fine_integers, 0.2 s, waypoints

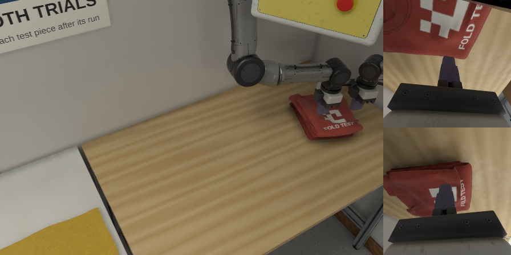R 296 -175 125, 0 0 -100, -76 -65 0, 0. L 207 -73 126, 0 0 -100, -76 -65 0, 0. Base. Camera -895 -147 998, 62 36 -70, 50 -87 0
29563,-17543,12523,-28556,13075,71,0,20664,-7338,12613,-28542,13056,-21,0,0,0,0

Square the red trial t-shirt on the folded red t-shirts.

31205,-16194,12281,-28549,13069,66,24,22514,-6095,12310,-28522,13047,-21,13,-9,4,-1
